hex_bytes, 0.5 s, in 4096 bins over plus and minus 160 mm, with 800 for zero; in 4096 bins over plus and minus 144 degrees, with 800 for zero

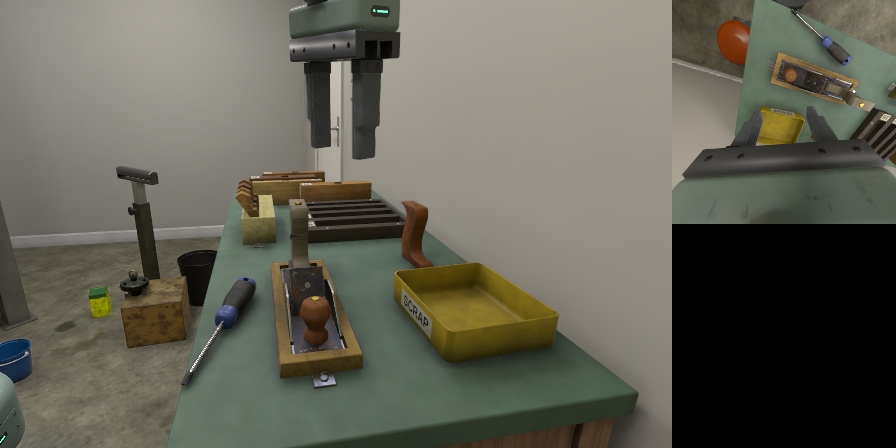R 5 36 394, 1 100 7, -56 -5 83, 64. Camera 287, 0 30 95, 100 0 0

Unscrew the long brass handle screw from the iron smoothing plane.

6D2C319B4810811780974
